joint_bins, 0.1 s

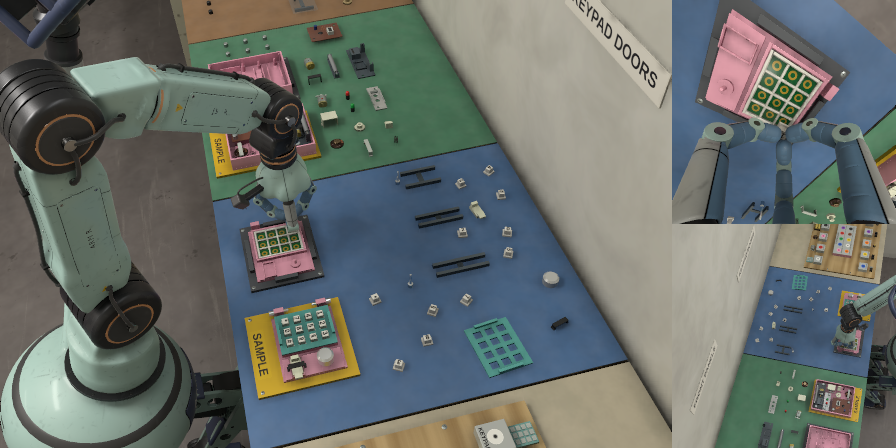R joints -28 -15 128 -8 54 -59, 289 130 38, 0 1 -100, 0 100 1, 7, tips 0 -12 133, 9 5 133, -10 6 133. Torso joints 25. Base. Camera 239 -706 936, 10 66 -74, 97 -22 -6

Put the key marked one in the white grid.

128 128 129 128 126 128 0 128 128 128 128 128 128 128 128 128 128 128 128 128
